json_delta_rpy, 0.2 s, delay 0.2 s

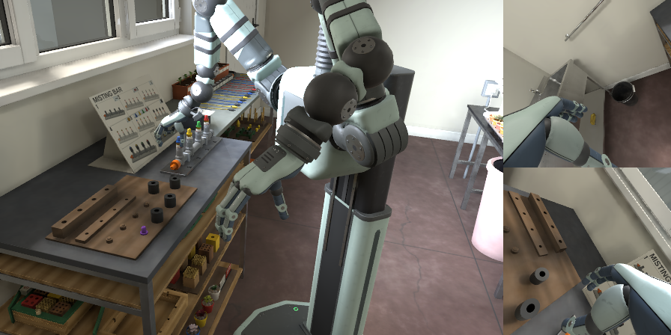R 336 -417 157, 2 -1 -100, 91 -41 2, 55, tips 13 5 105, 20 73 106, 6 73 106, -8 34 55. L 408 352 344, 0 0 -100, -100 0 0, 81, tips 13 10 103, 18 -89 104, 3 -89 105, -11 -90 102. Base. Camera 631 789 662, -40 -81 -43, -91 42 5

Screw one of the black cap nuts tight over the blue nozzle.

{"right": {"position": {"x": 19.2, "y": 40.2, "z": -10.2}, "rotation": {"roll": 0.2, "pitch": 0.4, "yaw": 4.9}}, "left": {"position": {"x": -0.1, "y": 0.3, "z": -0.1}}}
